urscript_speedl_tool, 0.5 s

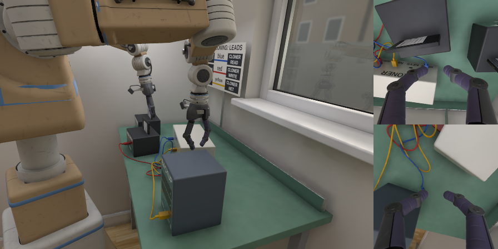R 49 300 667, 2 100 0, 77 -2 64, 27, tips 0 -22 146, 0 22 146. L -152 286 966, 19 98 -3, -31 9 95, 27, tips 0 22 146, 0 -22 146. Base. Camera 446, 1 33 95, 100 -4 0

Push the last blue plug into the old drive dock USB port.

speedl(in_tool([-0.029, -0.033, 0.064, 0.06, -0.18, -0.18]), a=5) # right
rq_move(223) # right
set_thumb([0.000, 0.015, -0.003]) # right
set_index([0.000, -0.018, -0.005]) # right
speedl(in_tool([0.000, 0.000, 0.000, 0.00, 0.00, 0.00]), a=5) # left
rq_move(200) # left
set_thumb([0.000, 0.000, 0.000]) # left
set_index([0.000, 0.000, 0.000]) # left
set_base([0.001, 0.000, 0.000])
